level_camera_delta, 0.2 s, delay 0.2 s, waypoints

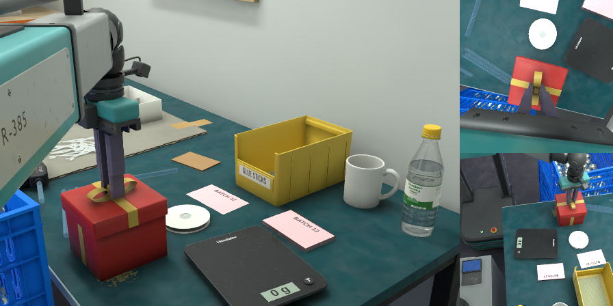R -203 396 810, 0 100 0, 70 0 -71, 17. Camera 527, 0 38 93, 100 0 0

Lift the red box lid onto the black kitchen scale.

R500481500500501500496
